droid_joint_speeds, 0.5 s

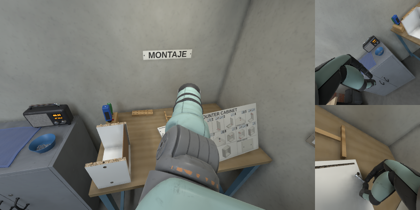R joints 23 89 -118 62 66 -12 143, 30 -804 29, 0 0 -100, -30 -95 0, 0, tips 15 30 90, 16 44 91, 5 37 54. L joints 86 62 -56 85 124 -80 16, 544 165 462, 6 -3 -100, -64 76 -7, 0, tips 12 -31 105, 14 -48 105, 6 -37 62. Torso joints 422. Base. Head -70 35. Camera 25 -85 692, 28 -77 -58, -94 -34 1

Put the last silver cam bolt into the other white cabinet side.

[0.00, 0.03, 0.02, 0.03, -0.03, -0.02, 0.02, 1.00, 0.000, 0.000, 0.000, 0.000, 0.000, 0.000, 0.000, 0.000, 0.000, 0.00, 0.00, 0.00, 0.00, 0.00, 0.00, 0.00, 1.00, 0.000, 0.000, 0.000, 0.000, 0.000, 0.000, 0.000, 0.000, 0.000, 0.000, 0.000, 0.000, 0.000, 0.00, 0.00]
